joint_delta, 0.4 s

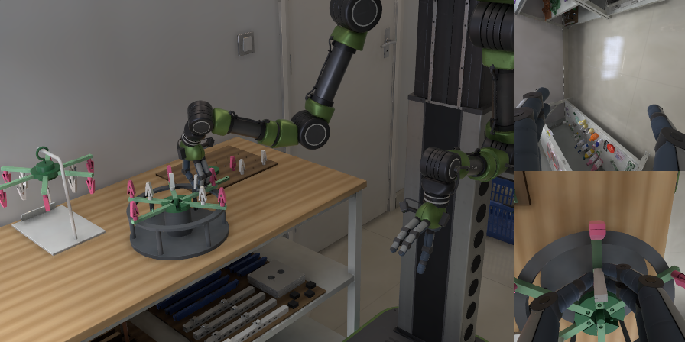R joints 26 18 94 -31 -94 -127, 510 -482 133, -4 9 -100, -5 99 9, 7, tips 0 -13 145, 12 12 146, -12 10 146. L joints 0 -20 130 0 -105 0, 431 220 124, 71 0 -71, -71 0 -71, 126, tips 0 75 145, 12 -74 147, -12 -74 147. Torso joints 695. Base. Camera 1574 922 955, -62 -67 -41, -71 70 -5

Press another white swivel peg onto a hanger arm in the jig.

R500513530497463478509t500496500i500504500m500505500 B500500500
